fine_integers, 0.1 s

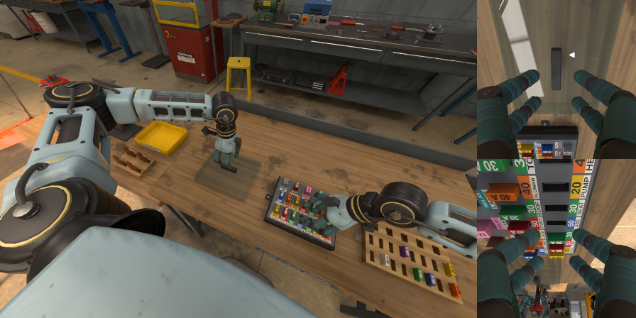R 365 -81 96, -3 45 -89, -100 -6 0, 35, tips 18 -26 131, 19 26 132, -19 24 131, -19 -24 131. L 424 242 113, 0 0 -100, 100 6 0, 38, tips 19 27 131, 19 -27 131, -19 -27 131, -19 27 131. Base. Camera 120 37 587, 54 29 -79, 47 -88 0
36532,-8073,9594,-20243,19000,4837,3549,1842,-2580,13147,1857,2589,13156,-1857,2418,13068,-1857,-2444,13062,42407,24195,11252,21477,22856,-5,3805,1859,2723,13111,1857,-2702,13130,-1857,-2703,13130,-1857,2710,13127,0,0,0

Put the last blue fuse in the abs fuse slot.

36737,-15066,9650,-20279,19011,4873,3458,1842,-2480,13047,1857,2560,13153,-1857,2498,13067,-1857,-2497,13058,42403,24068,11291,21490,22870,26,3785,1859,2696,13032,1857,-2731,13148,-1857,-2730,13147,-1857,2738,13144,1,6,3
